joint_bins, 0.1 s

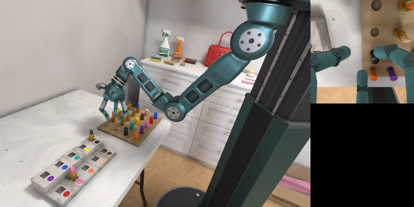R joints 33 25 101 35 -101 134, 487 -186 124, 1 0 -100, -88 -47 -1, 41, tips 0 -29 152, 25 14 152, -25 15 152. Torso joints 632. Base. Camera 422 490 551, -15 -88 -46, -99 11 12

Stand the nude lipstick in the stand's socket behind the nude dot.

138 131 122 132 126 119 71 128 128 128 128 128 128 128 128 128 128 128 128 128
